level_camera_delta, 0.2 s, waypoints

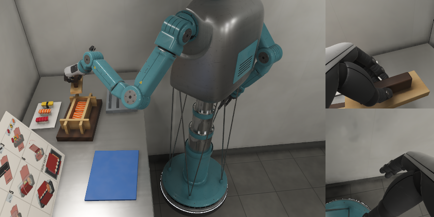R 388 1062 1324, -49 86 -13, 46 38 80, 96, tips 15 -12 123, 21 106 124, 4 106 125. L -427 738 1128, -13 85 51, 97 0 25, 14, tips 15 -31 124, 22 -59 126, 4 -61 125. Base. Camera 1794, 1 64 77, 100 -1 0

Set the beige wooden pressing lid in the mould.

R500500500t500500500i500500500 L515500437500512500487t502488497i499508497m501502499 B500500500
